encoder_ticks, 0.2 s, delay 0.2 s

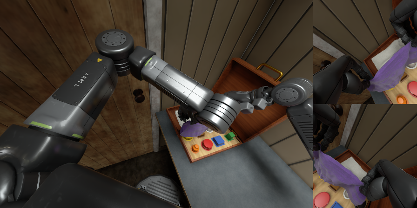R joints 50 44 -35 109 73 -83 1, 458 -166 1024, -7 7 -99, 68 73 0, 0, tips 14 35 124, 18 49 125, 4 46 125, -13 47 122, -28 48 109. L joints 103 4 -99 115 71 -102 136, 363 -38 1030, 2 -4 -100, -90 -44 1, 5, tips 14 -38 125, 21 -51 126, 4 -65 124, -12 -52 122, -28 -54 109. Torso joints 341. Base. Head 18 48. Camera 73 22 1430, 63 21 -75, 31 -95 -1
2614,2544,1653,3289,2881,1107,2062,0,14,35,124,18,49,125,4,46,125,-13,47,122,-28,48,109,3221,2091,917,3351,2852,886,3597,5,14,-38,125,21,-51,126,4,-65,124,-12,-52,122,-28,-54,109,341,0,0,2048,2254,2595

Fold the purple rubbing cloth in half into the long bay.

2645,2513,1642,3201,2876,1111,2014,0,17,57,116,20,35,119,4,42,122,-13,47,122,-28,48,109,3215,2098,908,3287,2827,918,3527,0,18,-62,115,19,-35,119,4,-64,124,-12,-52,122,-28,-54,109,341,0,0,2048,2254,2595
